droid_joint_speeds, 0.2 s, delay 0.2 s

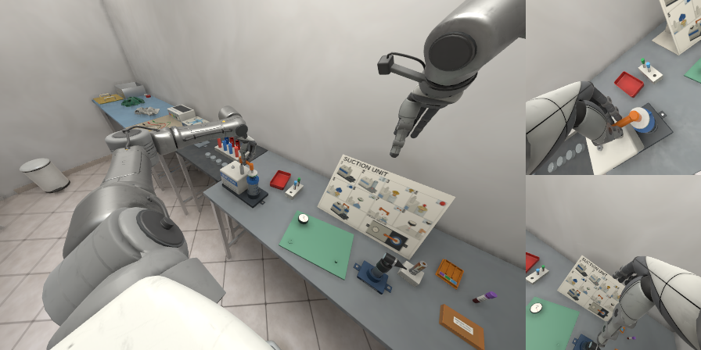R joints 103 34 -61 85 -110 96 -110, 618 56 530, 0 0 -100, 100 0 0, 104, tips 9 -10 133, 25 112 135, 7 113 135, -11 113 131. L joints 30 80 -32 94 76 -65 17, 604 577 238, -25 1 -97, -97 3 25, 8, tips 16 -36 134, 26 -60 135, 6 -61 135, -11 -47 60. Torso joints 884. Base. Camera 121 59 741, 58 49 -65, 65 -76 0

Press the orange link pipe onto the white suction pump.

[0.00, 0.00, 0.00, 0.00, 0.00, 0.00, 0.00, 0.00, 0.000, 0.000, 0.000, 0.000, 0.000, 0.000, 0.000, 0.000, 0.000, 0.000, 0.000, 0.000, 0.00, 0.00, 0.00, 0.00, 0.00, 0.00, 0.00, 1.00, 0.000, 0.000, 0.000, 0.000, 0.000, 0.000, 0.000, 0.000, 0.000, 0.000, 0.000, 0.000, 0.000, 0.000, 0.000, 0.00]
